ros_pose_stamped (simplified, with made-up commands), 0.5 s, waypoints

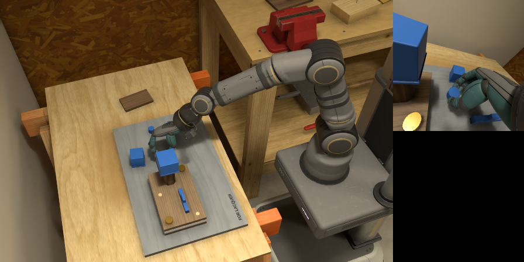R 529 -136 801, 21 29 -93, 81 -59 0, 20, tips 13 23 104, 20 56 105, 6 55 105. Base. Camera 655 597 1776, -19 -61 -77, -95 33 -2
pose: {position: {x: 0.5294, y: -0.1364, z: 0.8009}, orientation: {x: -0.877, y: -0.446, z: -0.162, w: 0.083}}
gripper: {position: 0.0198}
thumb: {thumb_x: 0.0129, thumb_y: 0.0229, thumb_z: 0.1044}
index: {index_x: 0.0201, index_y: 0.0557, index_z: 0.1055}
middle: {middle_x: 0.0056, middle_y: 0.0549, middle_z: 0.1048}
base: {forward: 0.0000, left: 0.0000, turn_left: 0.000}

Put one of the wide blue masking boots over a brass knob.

pose: {position: {x: 0.4880, y: -0.0755, z: 0.8351}, orientation: {x: -0.860, y: -0.435, z: -0.236, w: 0.125}}
gripper: {position: 0.0052}
thumb: {thumb_x: 0.0137, thumb_y: 0.0312, thumb_z: 0.1027}
index: {index_x: 0.0191, index_y: 0.0517, index_z: 0.1045}
middle: {middle_x: 0.0055, middle_y: 0.0518, middle_z: 0.1037}
